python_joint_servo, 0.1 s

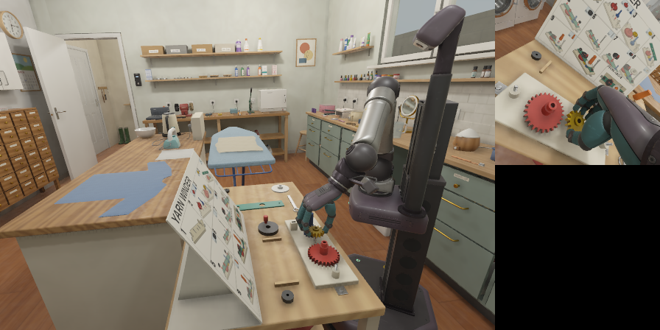R joints -77 21 4 94 -42 47 75, 223 510 60, 1 0 -100, 86 52 1, 35, tips 15 22 124, 21 72 125, 4 72 125, -13 67 122, -28 68 109. Torso joints 498. Base. Camera 132 1104 469, 43 -84 -33, -90 -44 -4
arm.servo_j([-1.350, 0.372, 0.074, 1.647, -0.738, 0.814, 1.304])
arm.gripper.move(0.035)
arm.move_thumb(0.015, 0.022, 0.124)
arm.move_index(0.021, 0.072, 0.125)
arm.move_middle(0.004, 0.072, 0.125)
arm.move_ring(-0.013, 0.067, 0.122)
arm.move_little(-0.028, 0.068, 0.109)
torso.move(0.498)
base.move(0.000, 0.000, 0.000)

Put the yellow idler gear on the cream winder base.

arm.servo_j([-1.367, 0.377, 0.061, 1.664, -0.774, 0.797, 1.343])
arm.gripper.move(0.021)
arm.move_thumb(0.015, 0.042, 0.119)
arm.move_index(0.021, 0.060, 0.122)
arm.move_middle(0.004, 0.065, 0.123)
arm.move_ring(-0.013, 0.064, 0.121)
